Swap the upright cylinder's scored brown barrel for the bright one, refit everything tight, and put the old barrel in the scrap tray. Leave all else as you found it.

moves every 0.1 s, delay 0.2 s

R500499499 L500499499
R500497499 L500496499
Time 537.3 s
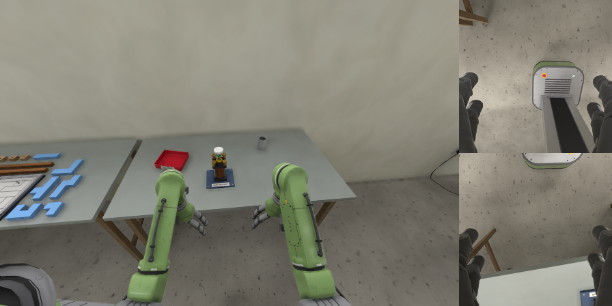C540 R540651326500600500401500510126t518426647i518574647m482574647r482426647e546616255 L455658327500600500599500490126t518574647i518426647m482426647r482574647e450619254

R500490499e500491500 L500490499e500491500
R500482499e500483500 L500483499e500484500
R500480498e500480500 L500480499e500480500
R500484498e500484500 L500483498e500483500
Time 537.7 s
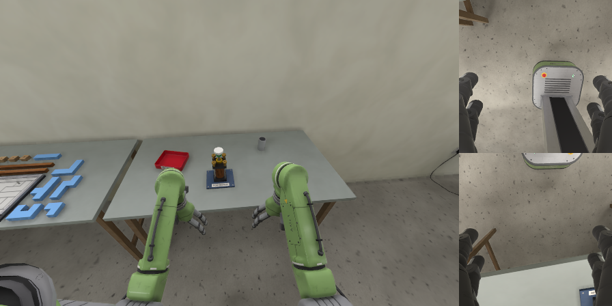C540 R540649326500600500401500510126t518426647i518574647m482574647r482426647e546614255 L455656327500600500599500490126t518574647i518426647m482426647r482574647e450618254

R500491499e500492500 L500491498e500491500
hold
hold
hold
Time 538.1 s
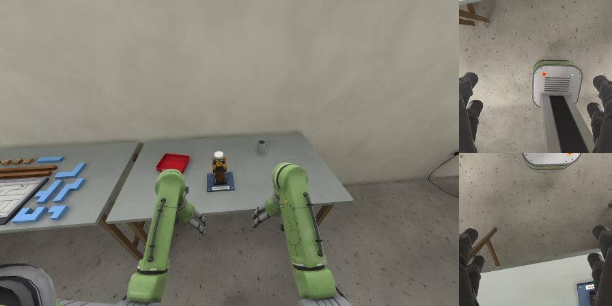C540 R540650327500600500401500510126t518426647i518574647m482574647r482426647e546615255 L455657327500600500599500490126t518574647i518426647m482426647r482574647e450619255

hold
hold
L501499499
L503499501501500498500
L506500503502500496500
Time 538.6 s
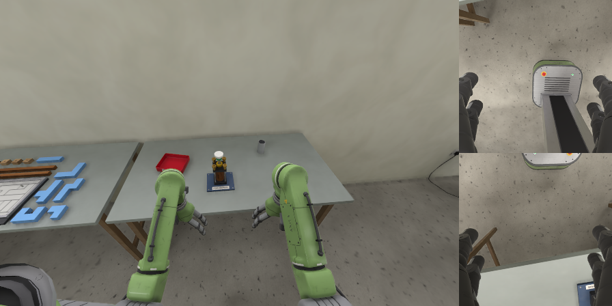C540 R540650326500600500401500510126t518426647i518574647m482574647r482426647e546615255 L455657327500600500599500490126t518574647i518426647m482426647r482574647e450619254

L510500505502501494500
L514499508503501493500e500498502
L517497511505501491500e500497502
L520496514507501488500e499499502
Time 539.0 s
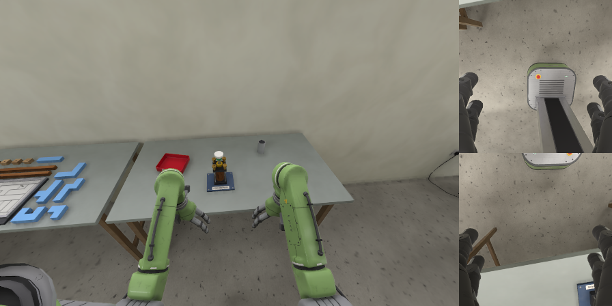C540 R540650326500600500401500510126t518426647i518574647m482574647r482426647e546615255 L460657330508600503599492489126t518574647i518426647m482426647r482574647e450619255

L521494518508501486500e499501503
L523491522510501485500e499501504
L524488526512501485500e499502504
L524484531515501484500e499502504
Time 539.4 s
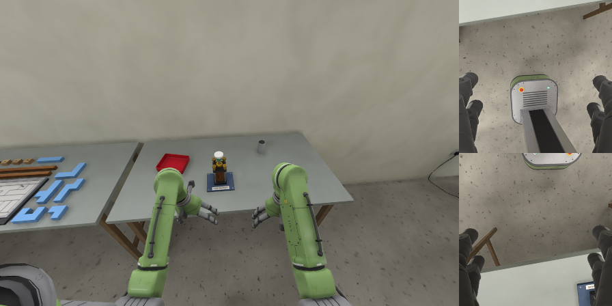C540 R540650327500600500401500510126t518426647i518574647m482574647r482426647e546615255 L469655338527595513596475486126t518574647i518426647m482426647r482574647e450619257

L523479535518500483500e499501504
L521473538520499483500e499501504
L518468541521498483500e499502505
L516462543523497482500e499502506
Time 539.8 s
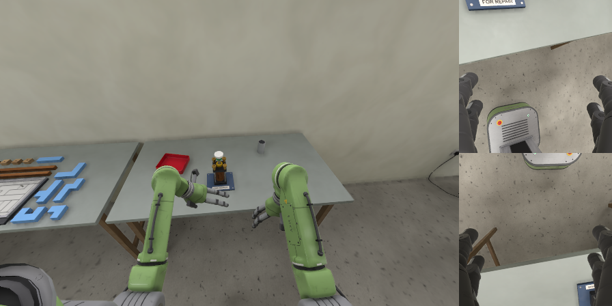C540 R540650326500600500401500510126t518426647i518574647m482574647r482426647e546615255 L480646354548580534587457477126t518574647i518426647m482426647r482574647e449619259

L513456544525495482500e499502506
Re500499501 L510449544526493481500e499502507
L506444543526492480500e499500508
L502440541526491480500e500499509
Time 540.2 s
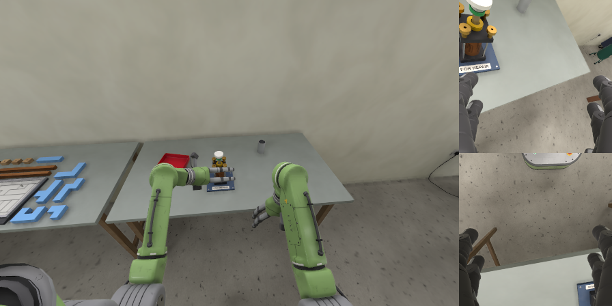C540 R540650326500600500401500510126t518426647i518574647m482574647r482426647e546615255 L487623377564544563575444464126t518574647i518426647m482426647r482574647e449619263

L496438538526488479500e500499510
L490438535524486478500e501499511
L482440533523484479500e501498514
L474445531521482481500e502497516
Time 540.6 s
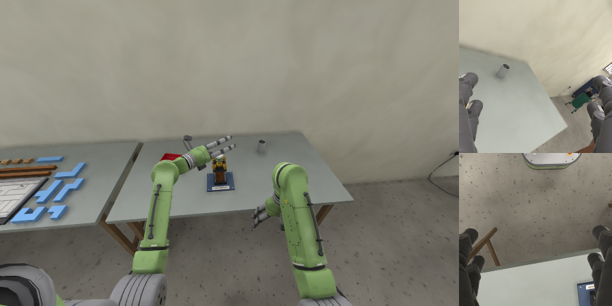C540 R540650326500600500401500510126t518426647i518574647m482574647r482426647e546615255 L485599392560504580565438455126t518574647i518426647m482426647r482574647e449618267

L466451529518479483500e502496517
L460458527515477486500e503495518
L456468524511475488500e503495518
L453478522507474490500e503494518
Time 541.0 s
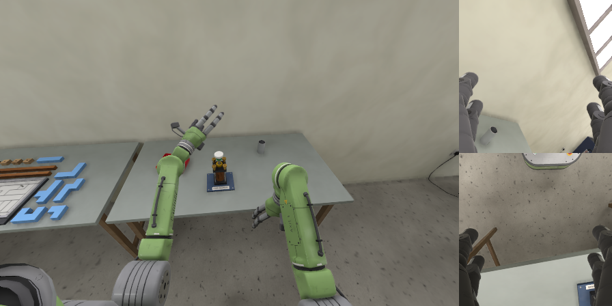C540 R540650326500600500401500510126t518426647i518574647m482574647r482426647e546615255 L471578406532470590562435456126t518574647i518426647m482426647r482574647e450616274

L453487519502473491500e504493518
L456496517498474493500e504493518
L460501513495476494500e504492517
L463508511492478494500e504491516
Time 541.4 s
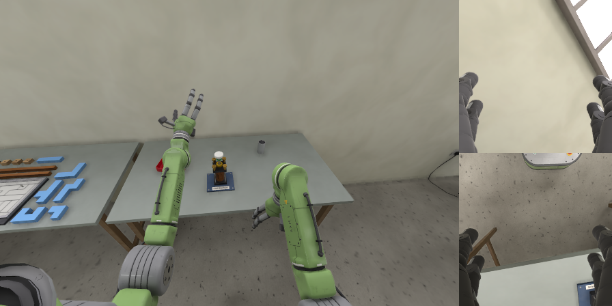C540 R540651326500600500401500510126t518426647i518574647m482574647r482426647e546615254 L450572415493464593566429478126t518574647i518426647m482426647r482574647e451613282

L468514509489480494500e504491515
L474517506488483495500e504492514
L480518504487486495500e504492513
L485518502488489495500e503492512
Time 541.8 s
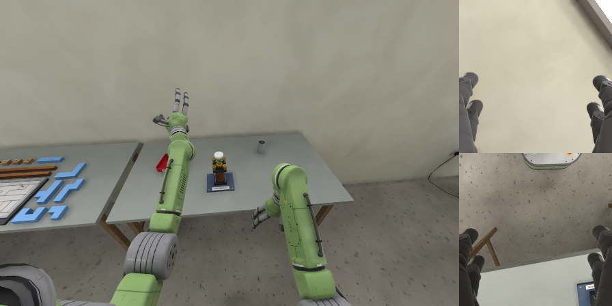C540 R540651326500600500401500510126t518426647i518574647m482574647r482426647e546615254 L434579420462482591562422511126t518574647i518426647m482426647r482574647e452610287

L489516500489491496500e503492510
L492516499489493497500e502493509
L494513499491495497500
L496509499493496498500
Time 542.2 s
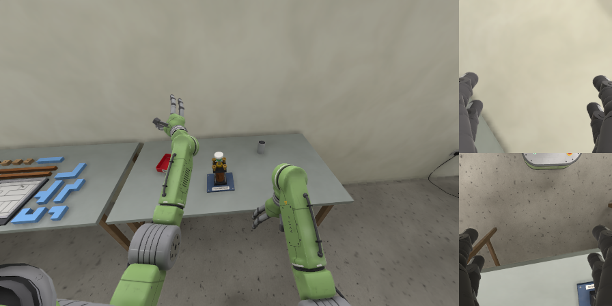C540 R540651326500600500401500510126t518426647i518574647m482574647r482426647e546616254 L429587420451497587556422529126t518574647i518426647m482426647r482574647e453608291

L498505498495497499500
L499502498
hold
hold
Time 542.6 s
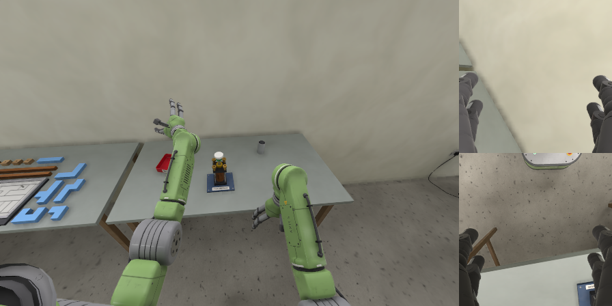C540 R540651326500600500401500510126t518426647i518574647m482574647r482426647e546616254 L428590420447505585553424537126t518574647i518426647m482426647r482574647e454606292

hold
hold
hold
L501498497
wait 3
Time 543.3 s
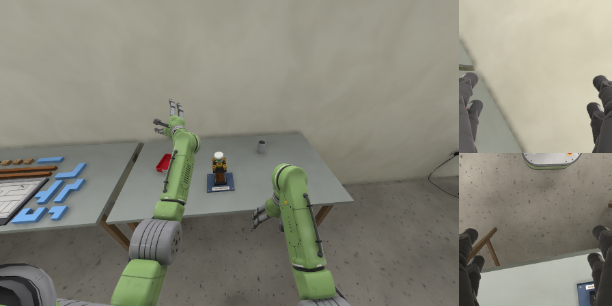C540 R540651326500600500401500510126t518426647i518574647m482574647r482426647e546616254 L428590420447505585553424537126t518574647i518426647m482426647r482574647e454606292

R500499504500498500500t500504500i500496500m500496500r500504500 L504503495496501497500t500496500i500505500m500505500r500495500
R500497512501494500500t500510500i500490500m500490500r500510500 L508507491492502495500t500490500i500510500m500510500r500490500
R500494520501490501500t500511500i500489500m500489500r500511500 L512511487488502494500t500488500i500512500m500512500r500488500
R502492525501488501500t500510500i500489500m500489500r500511500 L514514485486502493500t500490500i500511500m500511500r500489500e503494496
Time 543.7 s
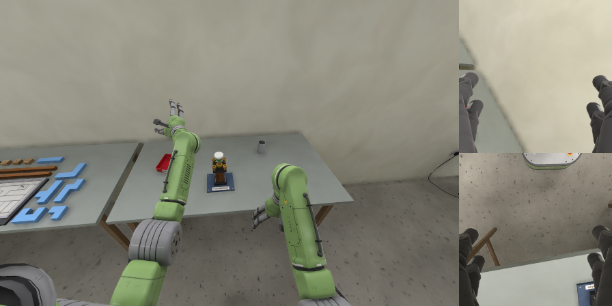C540 R540651328500600500400500508126t518429647i518571647m482571647r482429647e546615257 L429591419448509585551424539126t518571647i518430647m482430647r482570647e454605290

R505490526502487501500t500507500i500489500m500489500r500511500 L515515484485502492500t500493500i500511500m500511500r500489500e503497498
R507490524502486501500t500505500i500489500m500489500r500511500 L515514484484503491500t500495500i500511500m500511500r500489500e502497501
R506491518502487501500t500505500i500489500m500489500r500511500 L516514484484503491500t500495500i500511500m500511500r500489500e502496503
R505493510502487500500t500506500i500489500m500489500r500511500e501498508 L516515484484503491500t500494500i500511500m500511500r500489500e502494503
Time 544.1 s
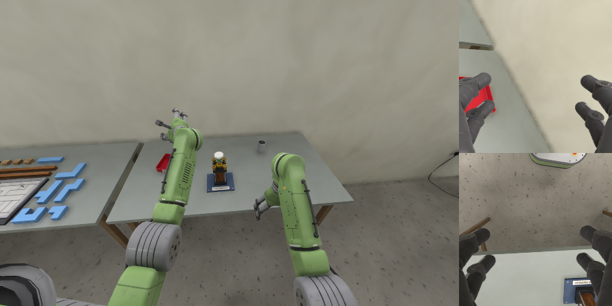C540 R541647340498600501401498487095t518443647i518554647m482554647r482446647e546611267 L436599412454535582544429555095t518557647i518446647m482446647r482554647e455603288

R505494505502486500500t500508500i500489500m500489500r500511500e502498507 L515515483484502491500t500492500i500511500m500511500r500489500e502495506
R504494504502485501500t500508500i500489500m500489500r500511500e502496507 L514515483484502492500t500492500i500511500m500511500r500489500e501495508
R504495505502485501500t500509500i500496500m500496500r500504500 L515515484484503492500t500491500i500505500m500505500r500495500e501493508
R505495505501485501500t500509500i500495500m500495500r500505500 L515515485485503491500t500491500i500505500m500505500r500495500
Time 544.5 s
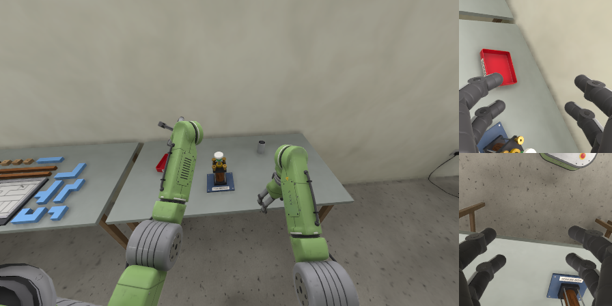C540 R543645344497600502405498469076t518450647i518542647m482542647r482458647e547609270 L442605406462556574539437567076t518550647i518458647m482458647r482542647e456601290

R505495504501484501500t500509500 L515515486485502491500t500491500
R505495503502484501500t500502499i500494499m500494499r500506499 L514516485484502492500t500498499i500506499m500506499r500494499
R505495503502484500500t500514498i500477495m500477495r500523495 L514515485484503492500t500487497i500522495m500522495r500478495
R506495503502485500500t500501500i500498500m500498500r500502500 L515515484484503491500t500497500i500503500m500503500r500497500
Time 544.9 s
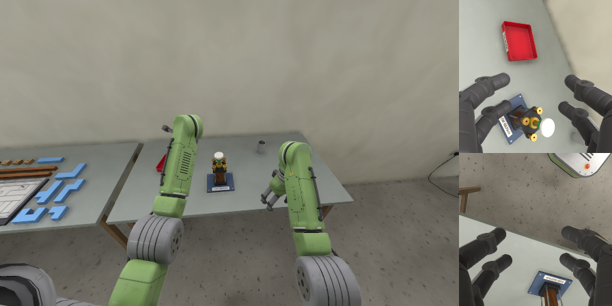C540 R545644346495600503415497447059t518461647i518537647m482537647r482463647e548607271 L449614399473575560535449579059t518538647i518464647m482464647r482536647e456597292

R506494503501485501500t500501500i500506501m500506501r500494501 L515516484484503491500i500494501m500494501r500506501
R506494503501484501500 L514516485484503491500
R506495503501484501500t500499500 L515516485484502491500
R506495503502485501500 L515516485485502492500e500496515
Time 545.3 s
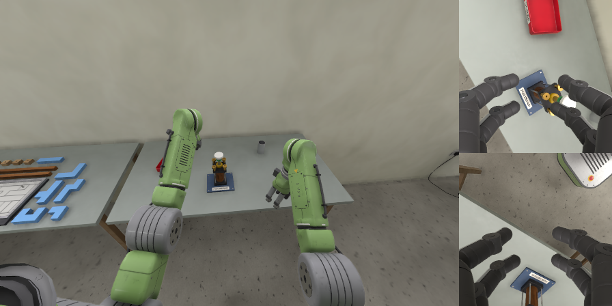C540 R548641348493600504432498427052t518465646i518533647m482533647r482467647e549604273 L456622392487591539533467588052t518535647i518467646m482467646r482533646e456592296

R507494502502485501500e502499503 L515516485485503492500e499500516
R507493502501484501500e504497507 L514516485484503491500r500501500e499500517
R507493502501484500500e504496507 L514516485484503491500e499498517
R507494501501485500500 L514517485485503492500e499499516
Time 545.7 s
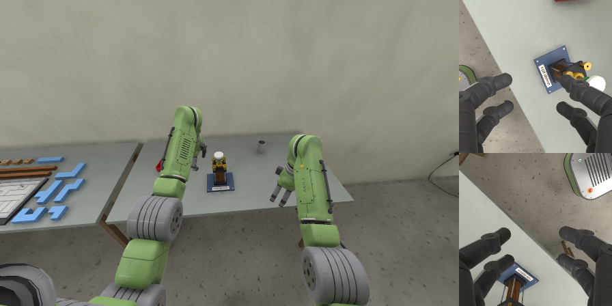C540 R550639350491599504448499414055t518464646i518535647m482535647r482465647e551602274 L463628386498598520533482592054t518535647i518465646m482465646r482535647e455590301

R507494501501486501500e502496503 L512514487487502493500e500499513
R507495501501487501500 L509509490491501494500e499500511
R504497500501492500500 L505505493495501497500e500502508
Le500502505
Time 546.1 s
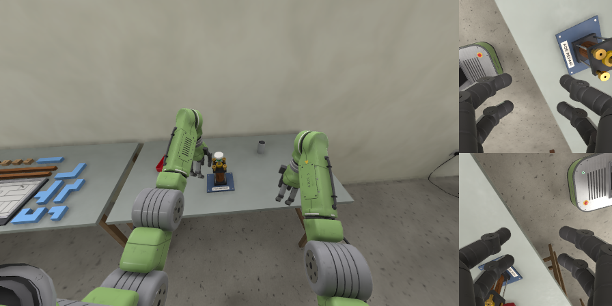C540 R554637351488599503471499404055t518464646i518535647m482535647r482465647e552600276 L469636379511599497536499593054t518535647i518465646m482465646r482535646e455591306

hold
hold
R500499498
L500500499
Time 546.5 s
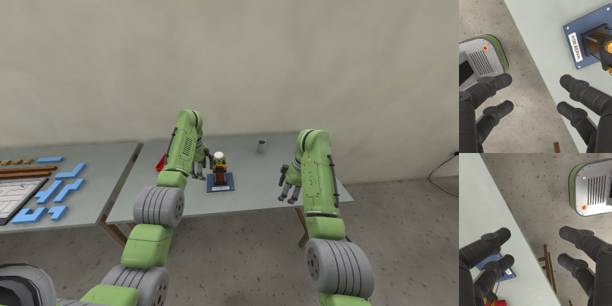C540 R554636351489599503473500404055t518464646i518535647m482535647r482465647e552600276 L469636379511599496536500593054t518535647i518465646m482465646r482535646e455591306

B502500501
R500499499 B507500503
B514499506
B522498509
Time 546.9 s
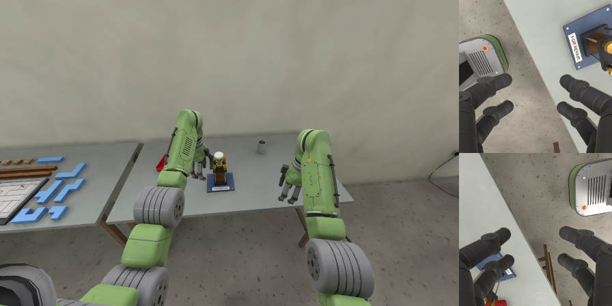C540 R554636351489599504473500404055t518464646i518535647m482535647r482465647e552600277 L469636380511599496536499593054t518535647i518465646m482465646r482535646e455591307

B529498512
B535498514
B540498516
B545498518
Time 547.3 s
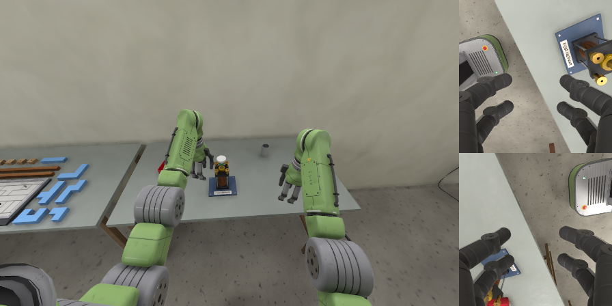C540 R554636352489599503473500404055t518464646i518535647m482535647r482465647e552600278 L469636380511599496536500593054t518535647i518465646m482465646r482535646e455591308

B548498519
B549498520
B549498520
B549498520
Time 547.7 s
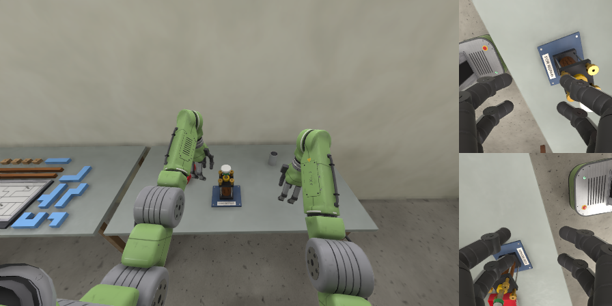C540 R554636351489599503473500404055t518464646i518535647m482535647r482465647e552600276 L469636379511599496536500593054t518535647i518465646m482465646r482535646e455591306

B548498519
B545498518
B540498517
B535498515
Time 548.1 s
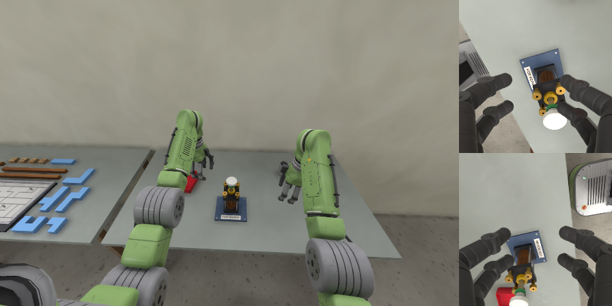C540 R554636351489599503473500404055t518464646i518535647m482535647r482465647e552599275 L469636379511599496536500593054t518535647i518465646m482465646r482535646e455591305

B530499512
B523499509
B515499506
B507499503
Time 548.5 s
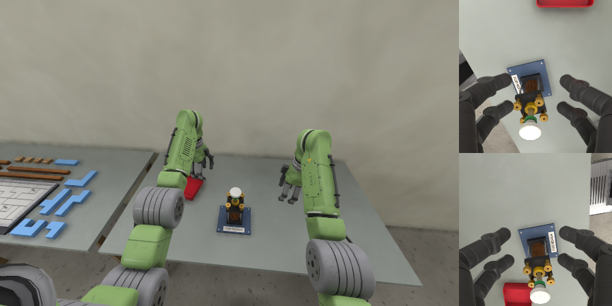C541 R554636350489599503473500404055t518464646i518535647m482535647r482465647e552599273 L469636378511599496536500593054t518535647i518465646m482465646r482535646e455591304

hold
hold
hold
hold
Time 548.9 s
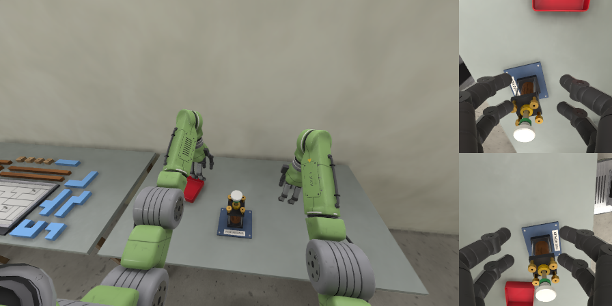C540 R554636350489599503473500404055t518464646i518535647m482535647r482465647e552599275 L469636379511599496536500593054t518535647i518465646m482465646r482535646e455591306

hold
hold
hold
hold
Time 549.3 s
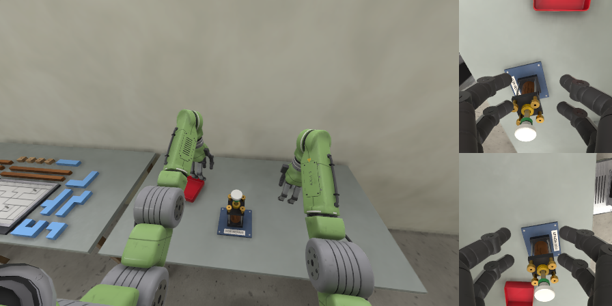C540 R554636351489599503473500404055t518464646i518535647m482535647r482465647e552600276 L469636379511599496536500593054t518535647i518465646m482465646r482535646e455591306

hold
R495504495500503500500t500503500i500497500m500497500r500503500 L503503498500502500500t500496500i500503500m500503500r500497500
R489510494500506500500t500509500i500491500m500491500r500509500 L506510500500505500500t500491500i500509500m500509500r500491500
R482518491500510500500t500503499i500495499m500495499r500505499 L511518502500509500500t500497499i500505499m500505499r500495499
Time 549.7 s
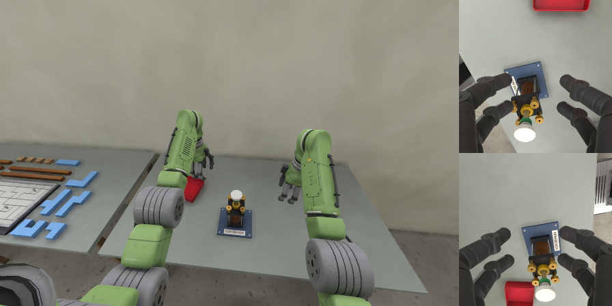C540 R552638350489599503470500405052t518466646i518534647m482534647r482466647e552600276 L470637379511599495538500592050t518533647i518466647m482466647r482534647e455591307

R476524489500514500500t500514496i500479494m500479494r500521494 L514524503500513500500t500486496i500521494m500521494r500479494
R470529486500518500500t500503500i500497500m500497500r500503500 L518530503501516500500t500496500i500503500m500503500r500497500
R467532484500519500500t500502502i500499502m500499502r500501502 L521534504501517500500t500498501i500501502m500501502r500499502
R466533483500520501500t500502500i500496500m500496500r500504500 L522536503501518500500t500494499i500509499m500509499r500491499
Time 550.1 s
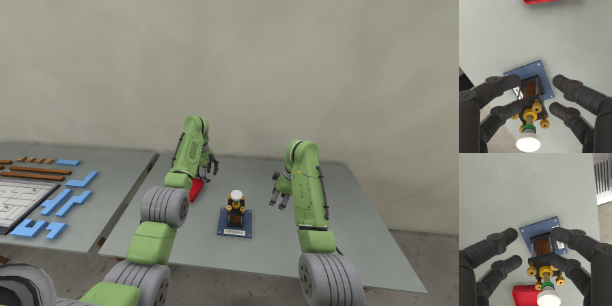C540 R541648345490599506449500414030t518476645i518522645m482522645r482478645e548611270 L477649381510599493556500583028t518523645i518479645m482479645r482522645e459595308

R466532484500520501500t500516495i500476491m500476491r500524491 L522535503501518500500t500481493i500527489m500527489r500473489
R467530487500519501500t500500501i500502501m500502501r500498501 L521530499501516500500t500502501i500497501m500497501r500503501
R470526493500517500500 L520523494501513499500
R474519501500511500500 L517516489501507499500t500511504
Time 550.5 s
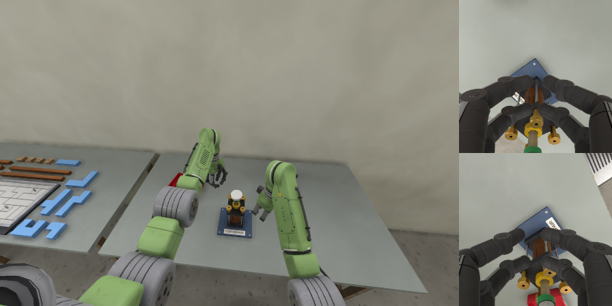C540 R529661341492599508429500429010t518484644i518510642m482510642r482490642e544625263 L485662382508599491573501568004t518513643i518493641m482492641r482508641e464600312

R479511508 L514509487
R485505510500501501500i500502500m500502500r500498500 L511504488500500500500
R491502508 L507501491
R496500504 L503500495
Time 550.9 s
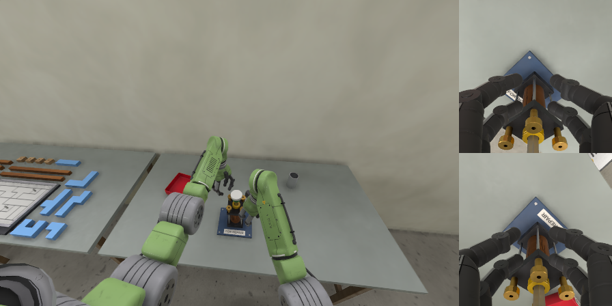C540 R519667343493599509423500437032t518476647i518524647m482524647r482476647e540628266 L492667378508599491577500563031t518524647i518477647m482477647r482524647e467604308

hold
R500499499501500500500 L500499498
hold
hold
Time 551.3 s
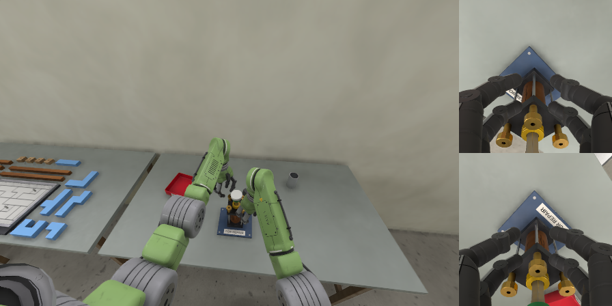C540 R518667345493599509423500437032t518476647i518524647m482524647r482476647e540628267 L492667377508599491577500563031t518524647i518476647m482476647r482524647e467604307

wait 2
R501499498 L499500499
hold
R500499498
hold
